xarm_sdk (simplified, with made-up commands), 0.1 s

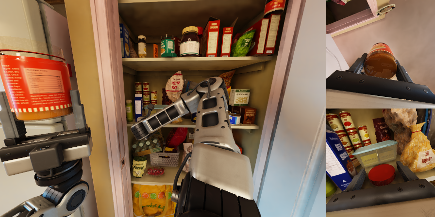R 329 -630 980, 17 -98 -7, -99 -17 0, 87. L 333 -192 1142, 0 0 100, 67 75 0, 73. Camera 73 -87 1162, 34 -92 -21, -94 -35 0
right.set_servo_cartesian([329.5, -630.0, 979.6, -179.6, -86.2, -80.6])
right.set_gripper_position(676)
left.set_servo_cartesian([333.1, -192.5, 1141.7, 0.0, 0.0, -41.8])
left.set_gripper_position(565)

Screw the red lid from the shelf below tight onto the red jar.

right.set_servo_cartesian([330.3, -632.4, 974.6, -179.4, -85.9, -80.7])
left.set_servo_cartesian([332.8, -192.4, 1143.2, 0.0, 0.0, -41.8])
left.set_gripper_position(487)
